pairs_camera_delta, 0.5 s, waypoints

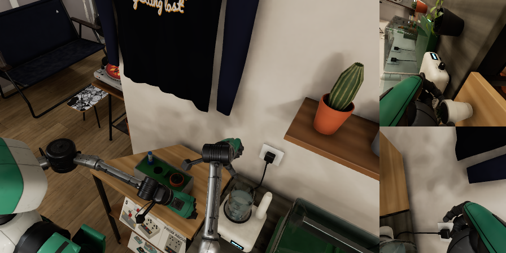R 143 123 865, 46 63 63, -2 -70 71, 51, tips 15 2 124, 15 92 126, 6 43 74, -10 40 66, -21 39 60. L -3 313 996, 28 28 92, -83 -42 38, 23, tips 15 -21 124, 16 -74 125, 6 -44 64, -10 -41 57, -21 -40 52. Base. Camera 989, 4 -71 -70

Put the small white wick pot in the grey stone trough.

R: position x=+0 y=+0 z=+0 rotation rx=+0.0 ry=-0.1 rz=-0.1 thumb thumb_x=+0 thumb_y=-1 thumb_z=+0 index index_x=+0 index_y=+0 index_z=+0 middle middle_x=+0 middle_y=+0 middle_z=+0 ring ring_x=+0 ring_y=+0 ring_z=+0 little little_x=+0 little_y=+0 little_z=+0 | L: position x=-23 y=-98 z=-43 rotation rx=+1.0 ry=-9.6 rz=-9.0 grip=-14 thumb thumb_x=+3 thumb_y=-30 thumb_z=-9 index index_x=+4 index_y=+31 index_z=-10 middle middle_x=+0 middle_y=-1 middle_z=-2 ring ring_x=-1 ring_y=-3 ring_z=-2 little little_x=+0 little_y=-1 little_z=-1 | base forward=+0 left=+0 turn_left=+0.0
